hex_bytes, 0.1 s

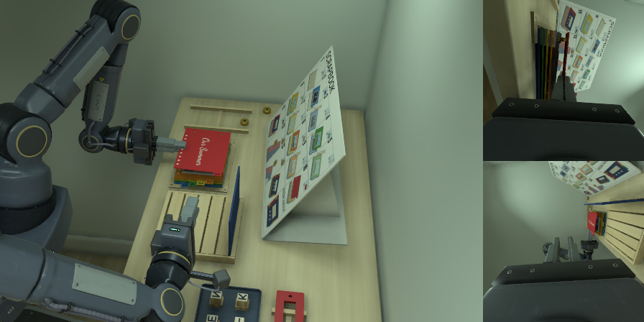R -78 750 720, 18 1 98, 0 100 -1, 15. L -137 914 1091, 99 4 -11, 5 -100 5, 1. Base. Camera 966, 1 66 75, 100 -2 0

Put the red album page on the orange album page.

800800800800800800DD68037E5802800800800FFF800800800
